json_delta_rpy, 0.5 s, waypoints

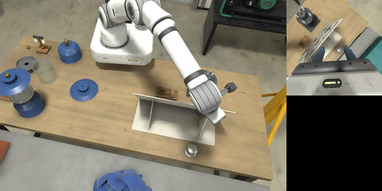R 593 436 314, -28 35 -90, 80 61 -1, 64. Base. Camera 988 190 989, -56 0 -83, -6 100 4

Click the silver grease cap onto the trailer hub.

{"arm": {"position": {"x": 34.7, "y": 5.6, "z": -99.8}, "rotation": {"roll": 1.4, "pitch": 0.7, "yaw": -13.4}}}
